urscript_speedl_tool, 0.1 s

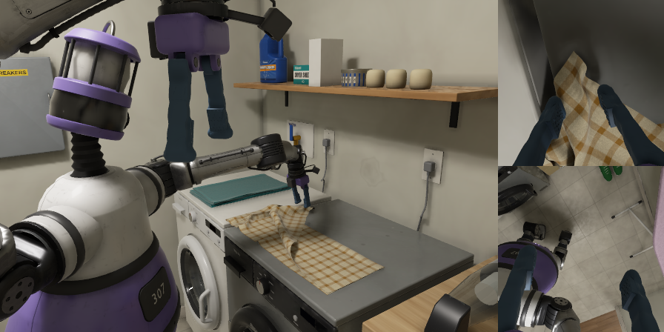R -53 73 392, 0 100 0, -26 0 -97, 100. L 197 534 1384, 18 98 11, 53 0 -85, 41. Camera 582, -1 26 96, 100 3 0

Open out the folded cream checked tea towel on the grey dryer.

speedl(in_tool([0.000, -0.002, 0.000, 0.00, 0.00, 0.00]), a=5) # right
rq_move(0) # right
speedl(in_tool([-0.014, -0.007, 0.086, 0.00, 0.00, 0.00]), a=5) # left
rq_move(149) # left
